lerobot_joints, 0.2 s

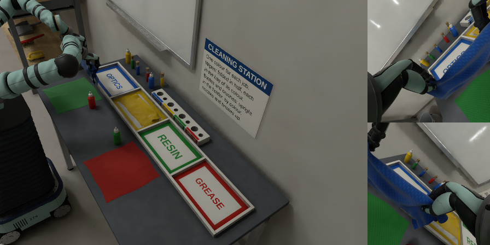R joints 115 58 -93 112 -135 79 -112, 556 -85 176, 1 8 -100, 100 -4 0, 0, tips 13 33 104, 18 45 105, 3 42 105. L joints 115 56 -88 108 94 -84 106, 564 81 195, 0 0 -100, -100 3 0, 0, tips 12 -31 105, 18 -43 106, 3 -42 105. Torso joints 171. Base. Camera 95 -1402 1066, 47 56 -68, 80 -60 7
{"right_j1.pos": 115.4, "right_j2.pos": 57.9, "right_j3.pos": -92.7, "right_j4.pos": 111.6, "right_j5.pos": -135.0, "right_j6.pos": 79.2, "right_j7.pos": -111.8, "right_grip.pos": 0, "right_thumb_x.pos": 12.7, "right_thumb_y.pos": 32.7, "right_thumb_z.pos": 104.2, "right_index_x.pos": 17.8, "right_index_y.pos": 45.1, "right_index_z.pos": 105.4, "right_middle_x.pos": 3.3, "right_middle_y.pos": 42.2, "right_middle_z.pos": 105.3, "left_j1.pos": 114.7, "left_j2.pos": 56.1, "left_j3.pos": -88.1, "left_j4.pos": 108.0, "left_j5.pos": 93.9, "left_j6.pos": -84.4, "left_j7.pos": 105.6, "left_grip.pos": 0, "left_thumb_x.pos": 12.4, "left_thumb_y.pos": -30.8, "left_thumb_z.pos": 104.7, "left_index_x.pos": 17.6, "left_index_y.pos": -42.8, "left_index_z.pos": 105.6, "left_middle_x.pos": 3.3, "left_middle_y.pos": -42.2, "left_middle_z.pos": 105.4, "t1.pos": 171.4, "forward.pos": 0.0, "left.pos": 0.0, "turn_left.pos": 0.0}

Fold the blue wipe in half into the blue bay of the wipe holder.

{"right_j1.pos": 114.8, "right_j2.pos": 57.9, "right_j3.pos": -93.0, "right_j4.pos": 112.4, "right_j5.pos": -136.0, "right_j6.pos": 79.0, "right_j7.pos": -110.8, "right_grip.pos": 0, "right_thumb_x.pos": 12.0, "right_thumb_y.pos": 33.6, "right_thumb_z.pos": 104.0, "right_index_x.pos": 18.1, "right_index_y.pos": 44.1, "right_index_z.pos": 105.2, "right_middle_x.pos": 3.4, "right_middle_y.pos": 41.6, "right_middle_z.pos": 105.0, "left_j1.pos": 114.0, "left_j2.pos": 56.0, "left_j3.pos": -88.4, "left_j4.pos": 108.6, "left_j5.pos": 92.9, "left_j6.pos": -84.1, "left_j7.pos": 106.3, "left_grip.pos": 0, "left_thumb_x.pos": 12.7, "left_thumb_y.pos": -33.8, "left_thumb_z.pos": 103.9, "left_index_x.pos": 17.4, "left_index_y.pos": -41.1, "left_index_z.pos": 105.0, "left_middle_x.pos": 3.4, "left_middle_y.pos": -42.3, "left_middle_z.pos": 105.1, "t1.pos": 171.4, "forward.pos": 0.0, "left.pos": 0.0, "turn_left.pos": 0.0}
